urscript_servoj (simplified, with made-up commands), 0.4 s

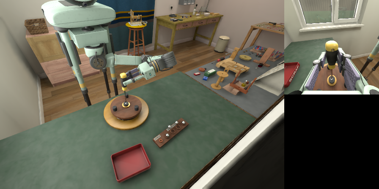R joints -75 79 63 102 26 92 63, 599 20 234, -24 -92 -31, -97 26 -3, 32. Torso joints 599. Base. Camera 1083 -218 619, -61 43 -67, 56 83 2
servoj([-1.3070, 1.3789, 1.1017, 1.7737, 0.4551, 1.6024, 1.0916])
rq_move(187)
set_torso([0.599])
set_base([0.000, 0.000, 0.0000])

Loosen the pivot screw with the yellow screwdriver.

servoj([-1.4359, 1.3633, 1.1175, 1.9111, 0.5113, 1.4266, 1.0203])
rq_move(255)
